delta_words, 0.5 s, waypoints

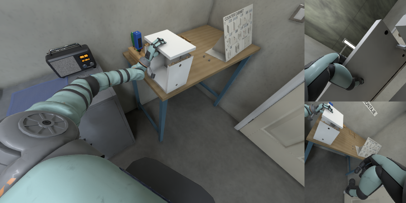R 397 180 184, 0 100 0, 6 0 100, 9, tips 14 24 90, 15 55 91, 5 37 62. L 51 314 609, 81 -13 57, 6 99 14, 10, tips 13 -28 104, 18 -50 105, 3 -50 105. Base. Head 29 50. Camera 562, -2 80 61, 100 3 0

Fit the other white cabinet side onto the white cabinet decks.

R right 0 close 1t500500500m500500500 L left 1 down 4 near 1 ccw 1 tipright 1 close 10t504469485i498521490m501511495 E501500
